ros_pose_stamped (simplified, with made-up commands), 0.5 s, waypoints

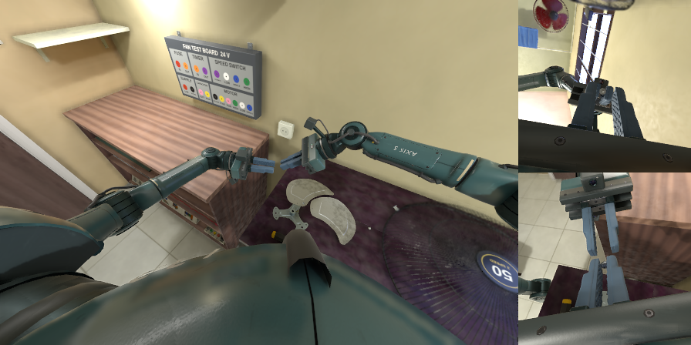R 504 12 992, 0 77 -64, 100 4 4, 8. L 504 57 972, 0 -100 0, 100 0 0, 20. Base. Head 11 49. Camera 106 15 1396, 65 13 -75, 20 -98 0
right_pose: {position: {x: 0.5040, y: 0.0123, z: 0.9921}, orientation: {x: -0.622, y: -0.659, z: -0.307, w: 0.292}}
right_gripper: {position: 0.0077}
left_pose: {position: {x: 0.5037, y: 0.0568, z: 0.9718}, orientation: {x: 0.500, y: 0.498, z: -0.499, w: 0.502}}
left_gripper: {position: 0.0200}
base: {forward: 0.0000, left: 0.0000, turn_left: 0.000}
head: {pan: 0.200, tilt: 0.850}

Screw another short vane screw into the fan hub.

right_pose: {position: {x: 0.5117, y: -0.0083, z: 0.9456}, orientation: {x: -0.440, y: -0.831, z: -0.262, w: 0.216}}
right_gripper: {position: 0.0050}
left_pose: {position: {x: 0.5104, y: 0.1424, z: 0.9681}, orientation: {x: 0.625, y: 0.476, z: -0.326, w: 0.526}}
left_gripper: {position: 0.0230}
head: {pan: 0.201, tilt: 0.847}
